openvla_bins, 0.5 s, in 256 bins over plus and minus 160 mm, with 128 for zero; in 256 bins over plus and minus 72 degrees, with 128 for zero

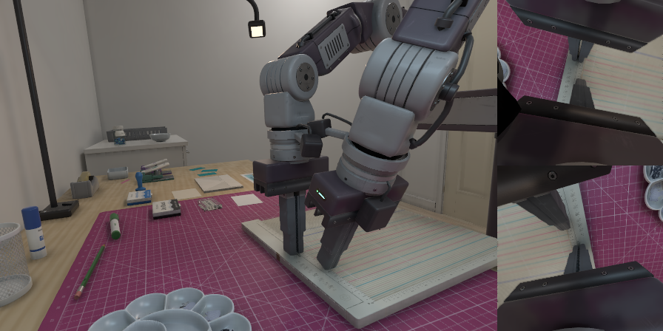R 73 130 470, 5 98 18, -91 12 -40, 3. L 116 134 417, -13 83 54, 91 -12 40, 0. Camera 245, -5 -98 -18

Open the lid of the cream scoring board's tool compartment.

127 122 127 128 128 128 0 128 128 128 128 128 128 0
